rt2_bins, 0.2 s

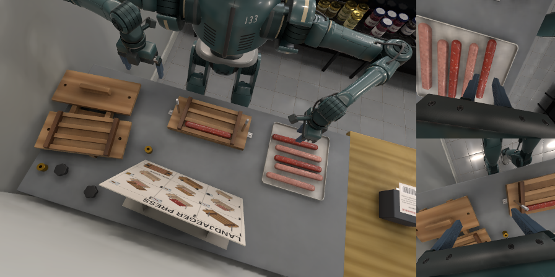R 282 -263 204, 0 1 -100, 9 100 1, 110. L 349 347 84, 0 0 -100, -100 7 0, 30. Base. Camera 729 18 835, -36 -2 -93, -20 98 6

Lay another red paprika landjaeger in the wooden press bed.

0 128 128 128 128 128 128 0 128 133 112 128 128 129 184 128 128 128
